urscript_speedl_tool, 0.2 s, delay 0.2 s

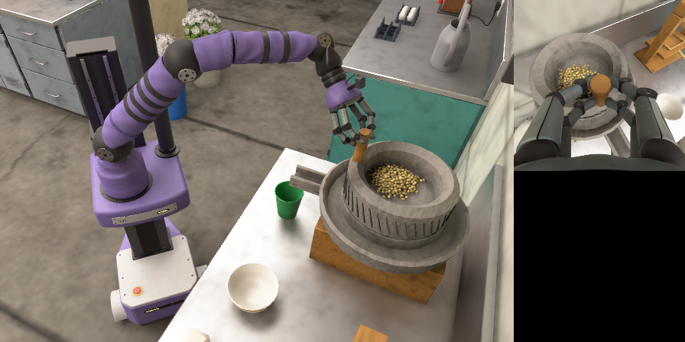R 271 633 759, 44 65 -62, -81 -1 -58, 14, tips 21 -12 147, 18 17 147, -18 16 144, -18 -13 145. Camera 1018, 1 70 71, 100 -1 0

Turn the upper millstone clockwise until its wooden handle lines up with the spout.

speedl(in_tool([-0.012, -0.009, -0.013, 0.01, 0.00, -0.01]), a=5)
rq_move(254)
set_thumb([0.002, -0.048, 0.021])
set_index([0.000, 0.061, 0.040])
set_middle([0.000, 0.046, 0.033])
set_ring([0.000, -0.045, 0.025])
